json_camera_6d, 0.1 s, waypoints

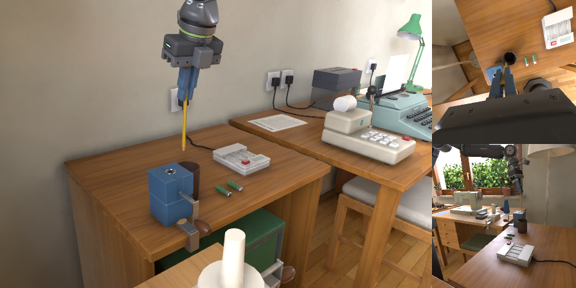R -65 -107 681, -21 80 57, 79 -20 58, 6. Camera 1169, 4 -92 -38
{"arm": {"position": [-0.065, -0.107, 0.681], "rotation": [-0.574, -0.571, 0.586, 0.790, -0.200, 0.579], "gripper": 0.006}}

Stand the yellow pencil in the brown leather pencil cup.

{"arm": {"position": [-0.059, -0.089, 0.703], "rotation": [-0.557, -0.595, 0.580, 0.799, -0.194, 0.569], "gripper": 0.000}}
